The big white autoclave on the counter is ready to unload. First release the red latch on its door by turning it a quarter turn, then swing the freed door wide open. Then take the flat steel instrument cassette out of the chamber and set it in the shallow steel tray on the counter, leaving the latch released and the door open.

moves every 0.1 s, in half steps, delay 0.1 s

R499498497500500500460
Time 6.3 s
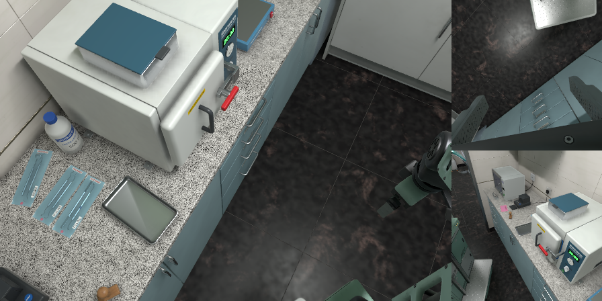C564 R595706315500600500416500446110e567592256

R494500504503498499460
R488504512506494496460
R475512528513488495500
R462518545521482492500
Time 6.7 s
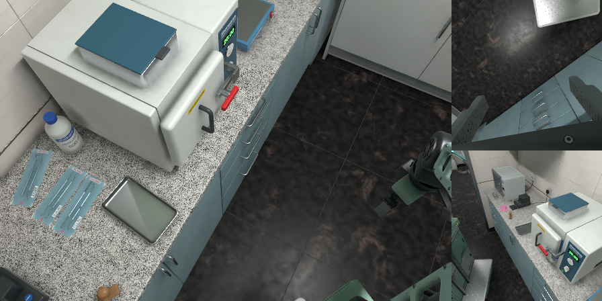C564 R593707318502600504418504443093e567592257

R452522556526478489460
R447524562529474488476
R446524562530474491500
R446522560530474491500
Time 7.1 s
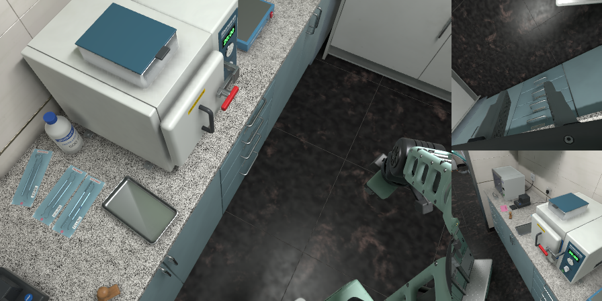C564 R582712331507597524430522432046e566592260

R446518562531474494500
R444518561531472494500
R446516560530472495500
R445516559530472495500
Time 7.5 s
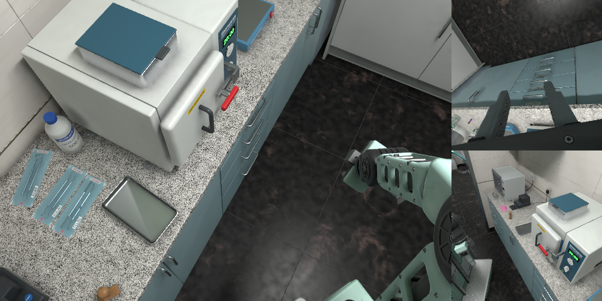C564 R571716344504589546445540426046e564594268

R448514556530472495500
R448512556529472497500
R451512555529472497500
R451512555529472499500
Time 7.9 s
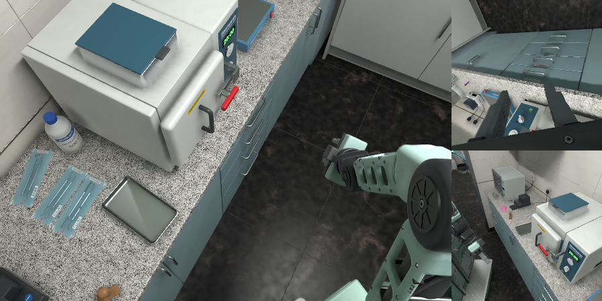C564 R560720356495578563461557427046e561598280

R451510555529470499500
R453510554529470499500
R451510553529470499500
R450510552530470502500
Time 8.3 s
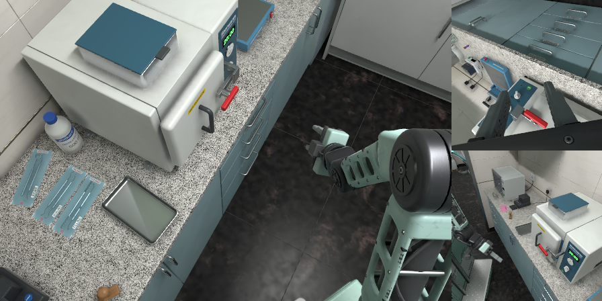C564 R550722368481564575477571433046e561605293

R450508551530470502500
R453510550528472501500
R453510550528470501500
R452510547528470501500
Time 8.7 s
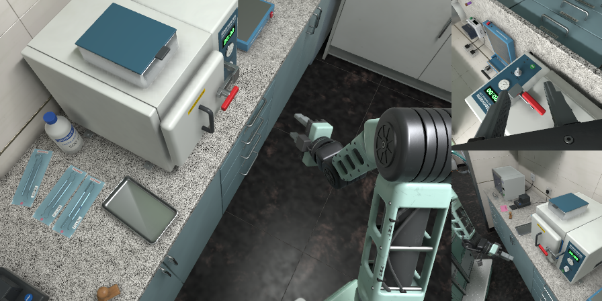C564 R540725379463548580489583445046e562615306

R453508545529470499500
R451508544530470500500
R453510545530472502500
R453510543528472501500
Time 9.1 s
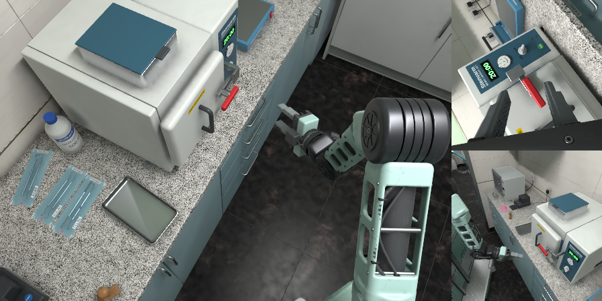C564 R530727389446531578499593462046e562627318

R452508541529472499500
R453510539529470499500
R453510539528472501500e505568539
R456510538528474501500
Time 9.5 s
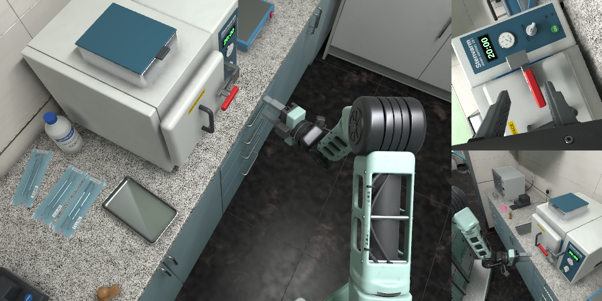C564 R520730398431516570504598482046e562640326

R464506528523478501500
R475504518517484501500
R486500507509490499500
R494500500504496500500
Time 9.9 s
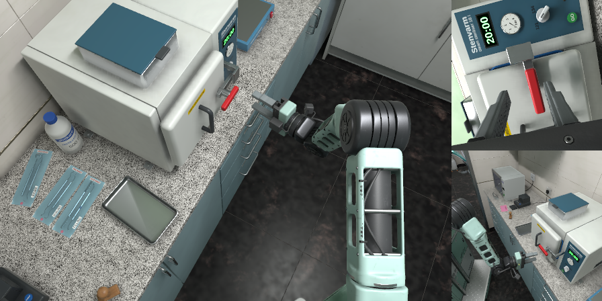C564 R514731403422507562505600495046e562649331

hold
R499498497
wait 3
R500494496
hold
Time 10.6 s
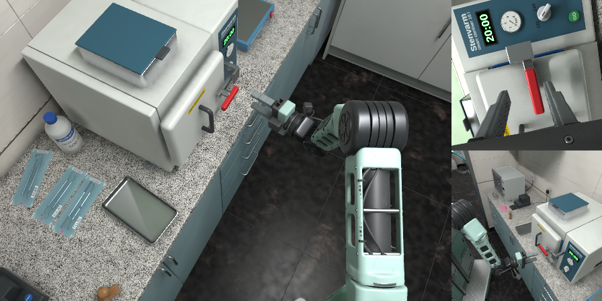C564 R514731403422507562505600496046e562649331

R498494495
hold
hold
hold
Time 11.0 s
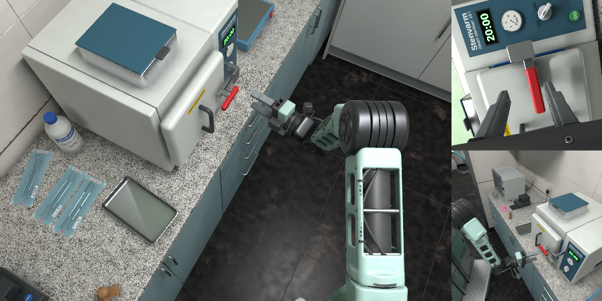C564 R514731402422507562505600496046e562649331

R489502500502496501500
R477506503503490503500
R457512508504480506500
R443514513505476509500
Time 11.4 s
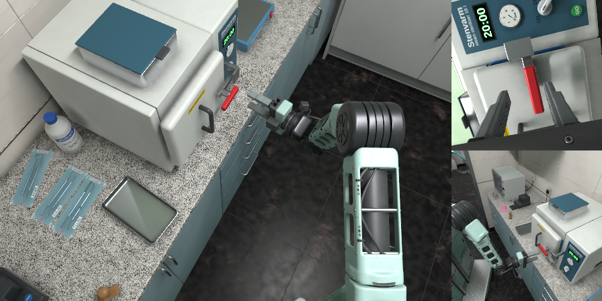C564 R509732404418504557503600498046e561653332

R435512520504480506500
R440506523503490503500
R455500520
R471498512
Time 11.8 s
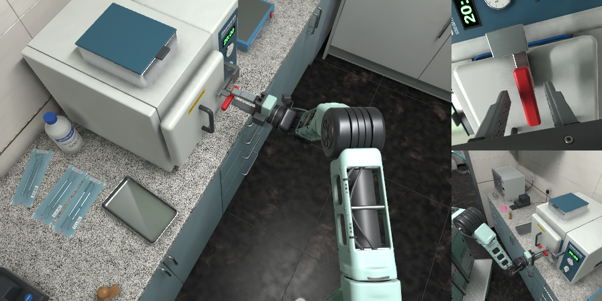C564 R497735408413500549500600500046e556662335

R487496505500500500500
R496496500
hold
R499496497500500500460
R499496497500500500460
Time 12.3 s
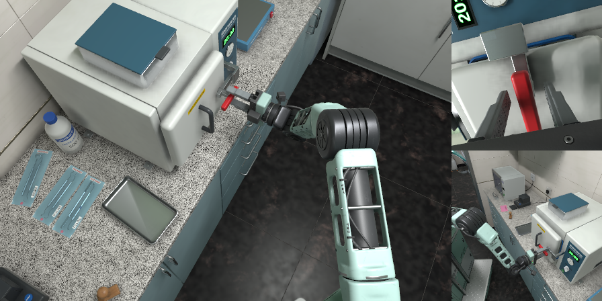C564 R495735409413500548500600500046e555663335

R500496496500500500460
R502498496500500500462
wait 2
R502498496499500502500
R502498496485500509500
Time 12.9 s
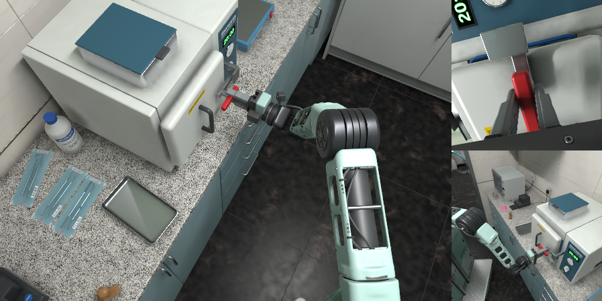C564 R495734409412500548500600500022e555662335

R502498496468500519500
R502498496446500531500
R502498496429500539500
R502498496418500546500
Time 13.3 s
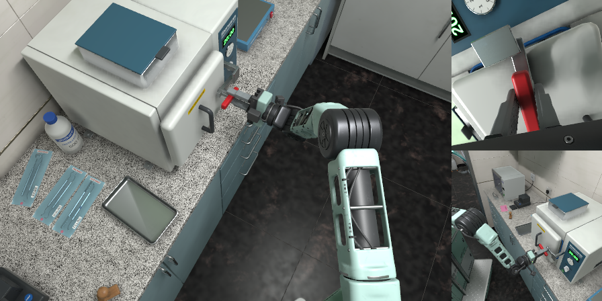C564 R495734409413500548484595472022e558663335

R502498496414500548500
R502498496412500549500e532506501
R502498496414500548500
R502498496422500545500
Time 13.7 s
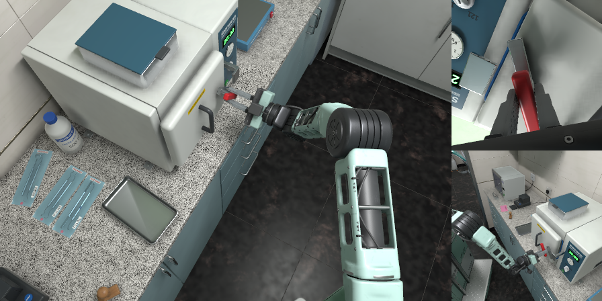C564 R495734409413500549458552425022e563664335

R502498496432500538500
R502498496448500530500
R502498496465500520500
R502498496483500510500
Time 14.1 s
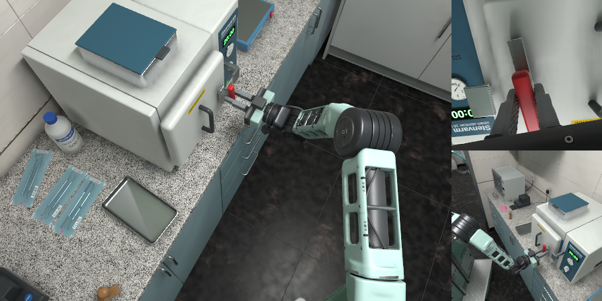C564 R495734409413500549452504413022e566664335

hold
hold
R508498492500504500500
R515498485500508500500
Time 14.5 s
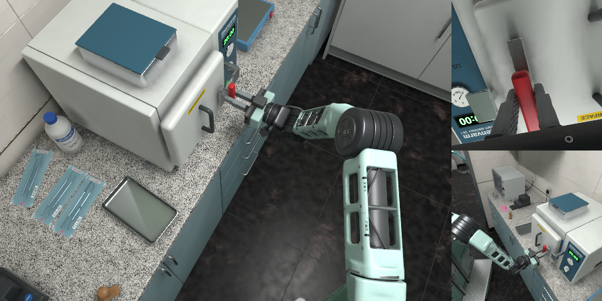C564 R495734409413500549451498413022e566664335

R529498473500516500500
R541498461500524500500
R544498451500528500500
R547498446500530500500
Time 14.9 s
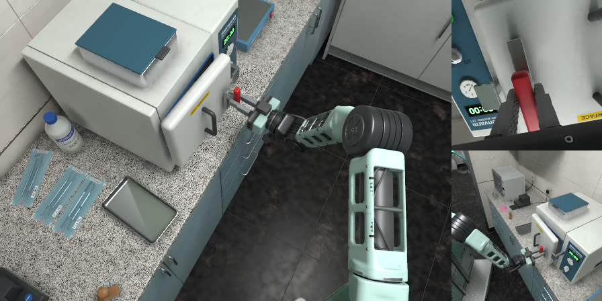C564 R502734404420500561440498420022e571659333

R545498439501532498500
R543498435501534498500
R537498438501532498500
R530498445501526498500
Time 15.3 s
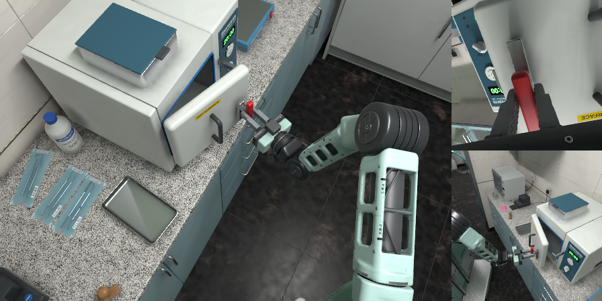C564 R511735392438500578422498438022e574654331

R520498458501520498500
R514498471500512500516
R506498485500506500500
hold
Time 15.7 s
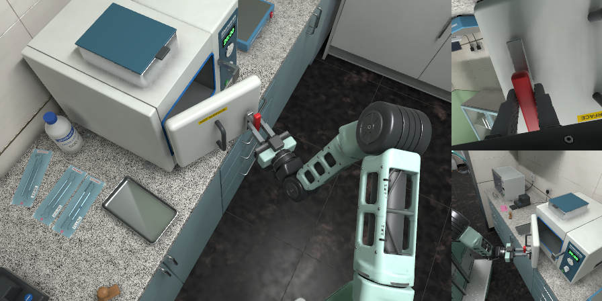C564 R515735384448500586414498448022e574654331

hold
hold
R501496498
R500496496501498498500
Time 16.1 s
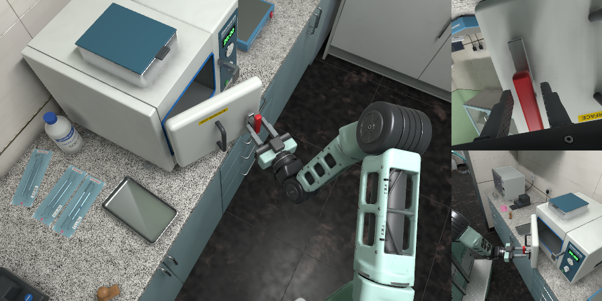C564 R515735384449500586414498449038e574654331

R505496489499494497500
R509498478499488497500
R522498464498478495500
R531498457496470494500e543474481
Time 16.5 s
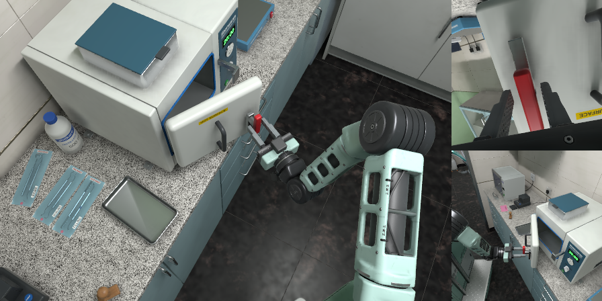C564 R517735382444502583417499444038e576652330

R545496480492466492500
R554498512493464491462
R552498542493462491500
R540498558491462490500
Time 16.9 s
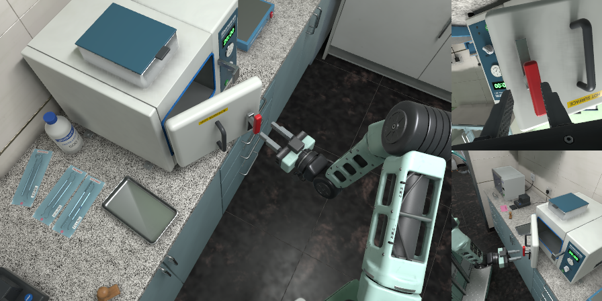C564 R526734381426509566433500425038e585646326

R521498570492462488500
R505498576494464489500
R486498579496464490500
R472498577496464490500
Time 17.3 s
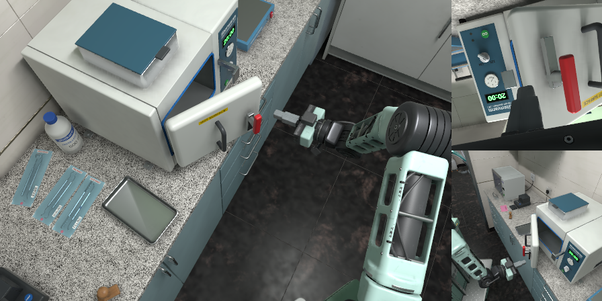C564 R530735396412518544456500410000e582651329

R452498571498462490500
R438496565498462490500
R427496549498466490500
R421494534498468490500
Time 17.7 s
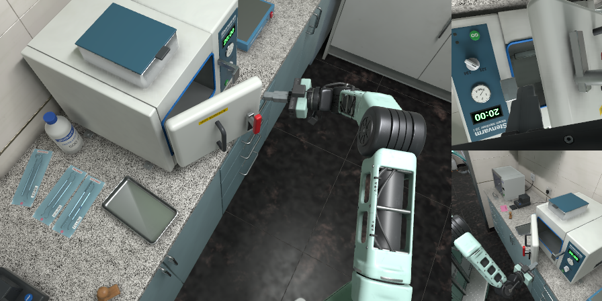C564 R520735411405525517482500402000e570667335

R423494507499474493500
R436496482500480494500
R466494462502488496500
R497494451502492496500
